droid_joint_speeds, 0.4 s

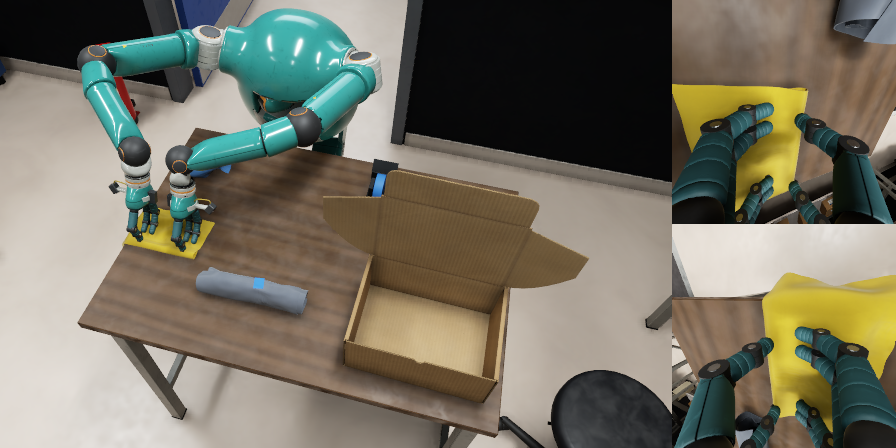R joints 128 70 -99 95 -92 64 54, 641 -224 24, 36 0 -93, -93 0 -36, 23, tips 0 -20 145, 12 20 147, -12 20 147. L joints 132 19 -92 58 -92 74 68, 641 -103 24, 37 0 -93, 93 -1 37, 23, tips 0 21 146, 12 -19 147, -12 -20 147. Torso joints 350. Base. Camera 1321 470 1184, -58 -15 -80, -25 97 1

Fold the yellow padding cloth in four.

[0.05, 0.13, 0.11, 0.01, 0.20, 0.08, -0.05, 0.82, 0.000, 0.000, 0.000, 0.000, -0.004, -0.003, 0.000, -0.009, -0.002, 0.10, 0.08, 0.06, 0.08, 0.07, 0.10, 0.00, 0.81, 0.000, 0.000, 0.000, 0.000, 0.005, -0.003, 0.000, 0.005, 0.000, 0.001, 0.000, 0.000, 0.000]
